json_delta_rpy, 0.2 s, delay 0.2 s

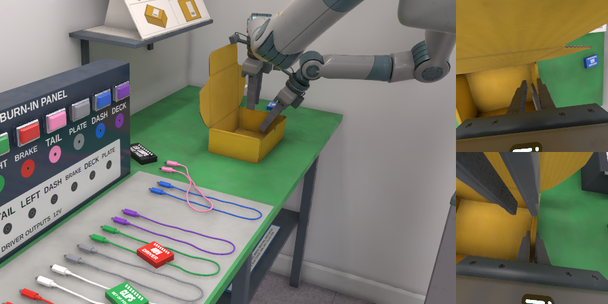R 586 -248 26, 49 10 -87, 19 -98 0, 9. L 617 -215 108, 13 -20 -97, 19 -95 23, 26. Base. Camera -193 1144 629, 50 -77 -40, -82 -57 7

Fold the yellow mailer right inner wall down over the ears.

{"right": {"position": {"x": -0.1, "y": 0.5, "z": 0.3}, "grip": 0.06}, "left": {"position": {"x": 0.3, "y": 0.2, "z": 0.0}}}
